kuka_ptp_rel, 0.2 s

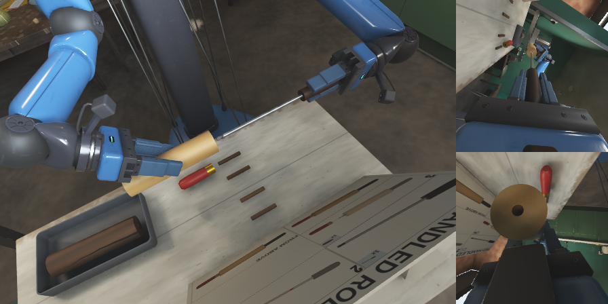R joints 26 3 97 51 -103 73, 471 -221 140, 23 73 -64, -96 8 -25, 45. L joints 13 22 44 82 -106 168, 498 96 136, -8 -100 -1, 24 -3 97, 26. Torso joints 759. Base. Camera 779 -218 541, -53 19 -83, 53 84 -14

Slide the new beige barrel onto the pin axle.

R: PTP_REL {A1 -0.56, A2 -0.15, A3 0.15, A4 -0.02, A5 0.41, A6 0.37}
R: GRIP(34.9)
L: PTP_REL {A1 -0.01, A2 0.09, A3 -0.18, A4 -0.02, A5 0.02, A6 -0.07}
L: GRIP(0.0)
